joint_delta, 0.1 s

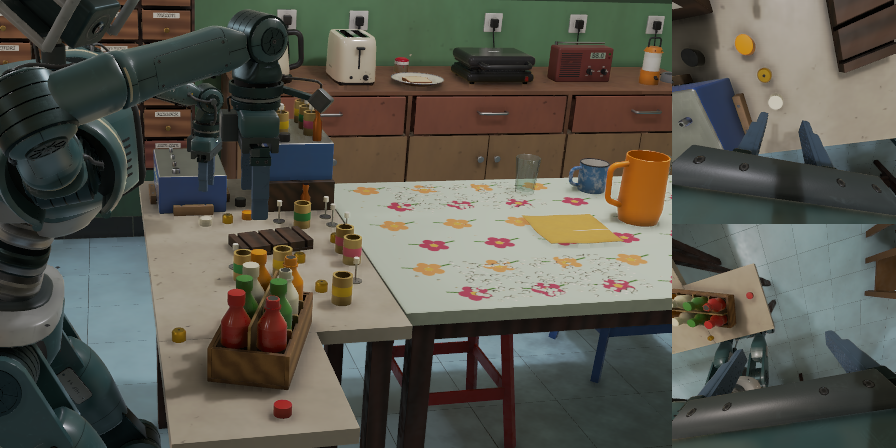R joints 10 118 16 114 -53 100 -151, 306 -371 429, 0 0 -100, 0 -100 0, 110. L joints 86 94 -105 79 -86 73 -35, 316 635 114, -2 0 -100, -34 -94 1, 44. Torso joints 403. Base. Camera 157 -1558 838, 20 91 -35, 98 -20 5

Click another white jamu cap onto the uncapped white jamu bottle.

R499500500500500500500500 L464470471437537443468500 B500500500
